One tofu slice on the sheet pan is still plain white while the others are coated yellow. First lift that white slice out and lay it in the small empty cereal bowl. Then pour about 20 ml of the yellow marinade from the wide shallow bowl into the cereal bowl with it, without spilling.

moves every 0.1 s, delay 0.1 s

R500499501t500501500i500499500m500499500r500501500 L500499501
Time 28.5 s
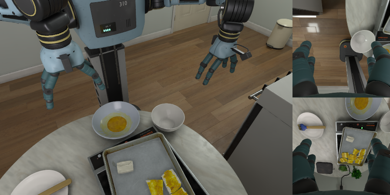C545 R451583339500600501586500551112t519434631i519566631m481566631r481434631e384541374 L559605386500600500414500448111t519566631i519434631m481434631r481566631e568561461

R501503501500498500500t500512500i500488500m500488500r500512500
R504509499500494500500
R509518497500489500500t500511500i500489500m500489500r500511500 L499500501
R513526495500484500500t500510499i500490499m500490499r500510499
R516532494500480500500t500511500i500490500m500490500r500510500
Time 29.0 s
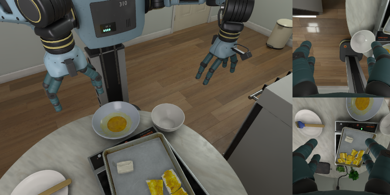C545 R453588337500600501580500560088t519448631i519553632m481553632r481447632e386542373 L559605386500600500414500448111t519566631i519434631m481434631r481566631e568561461

R517536493500478500500t500511500i500489500m500489500r500511500
R518537493499477500500t500501500i500499500m500499500r500501500
R518537493499477499500t500509500i500486500m500486500r500514500
R518537493499477499500t500504500i500496500m500496500r500504500
R518537493500477499500
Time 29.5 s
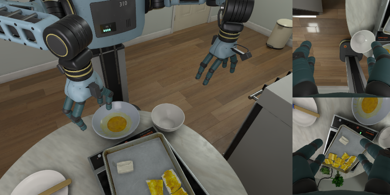C545 R460603334500600501557500582063t519461631i519539632m481539632r481461632e392547369 L559605386500600500414500448111t519566631i519434631m481434631r481566631e568561461

R518537492500477500500t500507499i500490499m500490499r500510499
R519537492499476500500t500500499i500500499m500500499r500500499
R519537492499476499500t500499500
R518537493499477499500i500504500m500504500r500496500e523514493
R518537493499477499500
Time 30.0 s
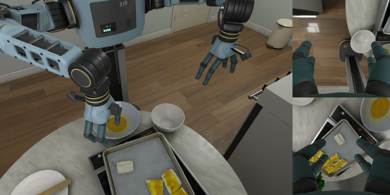C545 R468619330500600501527499596061t519461631i519538631m481538631r481462631e401553365 L559605386500600500414500448111t519566631i519434631m481434631r481566631e568561461

R518537493499477500500
R517535493499477500500
R515532494499477500500
R513530495500478499500
R511529496500480499500
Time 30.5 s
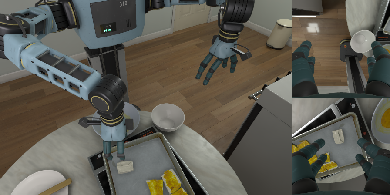C545 R475633327499600500494500600062t519461631i519539631m481539631r481461631e410560363 L559605386500600500414500448111t519566631i519434631m481434631r481566631e568561461

R509535497500485499500
R509543497
R506545498
R504538499
R501525500
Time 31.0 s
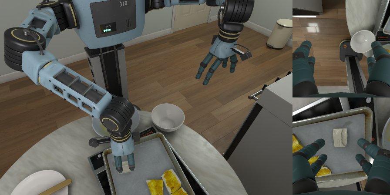C545 R479649325500600501481499598062t519461631i519539631m481539631r481461631e416569362 L559605386500600500414500448111t519566631i519434631m481434631r481566631e568561461

hold
R499504501 L499499502
hold
hold
hold
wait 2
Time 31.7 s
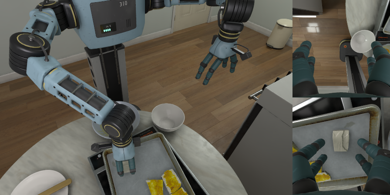C545 R479653325500600500481500598062t519461631i519539631m481539631r481461631e417571362 L559605386500600500414500448111t519566631i519434631m481434631r481566631e569561461

hold
R499498502
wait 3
R499506501
R499513501500501500500
R499518501
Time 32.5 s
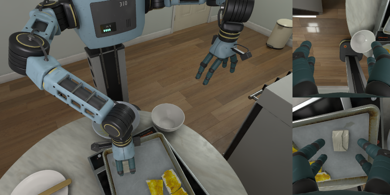C545 R479653325500600500481500598062t519461631i519539631m481539631r481461631e417572362 L559605386500600500414500448111t519566631i519434631m481434631r481566631e569561461

R499517501
R499513501
R499510501
R500507501
R500506501
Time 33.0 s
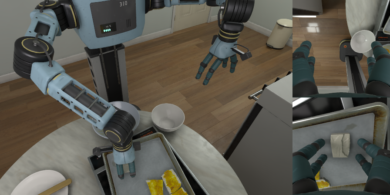C545 R479660325500600500482500598062t519461631i519539631m481539631r481461631e418575362 L559605386500600500414500448111t519566631i519434631m481434631r481566631e569561461

R500504501
hold
R499500501
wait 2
R499501501
R499503501
hold
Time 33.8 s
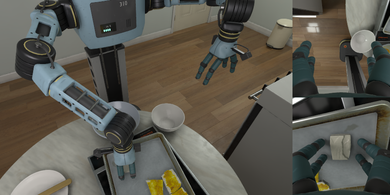C545 R479661325500600500482500598062t519461631i519539631m481539631r481461631e418576363 L559605386500600500414500448111t519566631i519434631m481434631r481566631e569561461

hold
hold
Rt500505500i500495500m500495500r500505500
hold
hold
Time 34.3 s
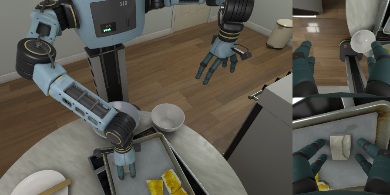C545 R479661325500600500482500598060t519463631i519538631m481538631r481462631e419576363 L559605386500600500414500448111t519566631i519434631m481434631r481566631e568561461

Rt500505500i500495500m500495500r500505500
Rt500505500m500495500r500505500
Ri500495500
Rt500505500m500500499r500505500
Rt500499500i500495500m500501500r500505500
Rt500503500m500496500
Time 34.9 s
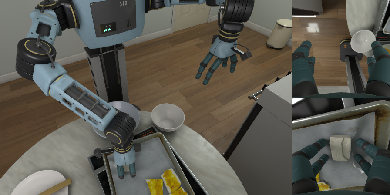C545 R479661325500600500482500598055t519465631i519536631m481537631r481465631e419576363 L559605386500600500414500448111t519566631i519434631m481434631r481566631e568561461

Rt500506499i500491499m500490499r500509499
R499503501500500500500t500508499i500489499m500488499r500511499
Ri500489499m500488499r500512498
Rt500506499i500491499m500489499r500513498
hold
Ri500497500m500494500r500508499
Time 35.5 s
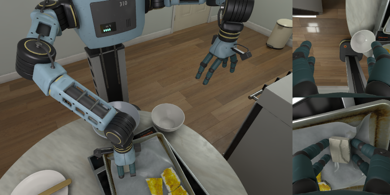C545 R479661325500600500482500598037t519472630i519525630m481529630r481470630e419576363 L559605386500600500414500448111t519566631i519434631m481434631r481566631e568561461

R498503502t500502500i500499500m500497500
Rt500501501i500501501r500505500
Rm500499501
Rt500504500i500497500m500494500r500509499
Rt500507499i500492499m500490499r500513498
Ri500492498m500490498
Rt500506499i500491498m500490498r500514498
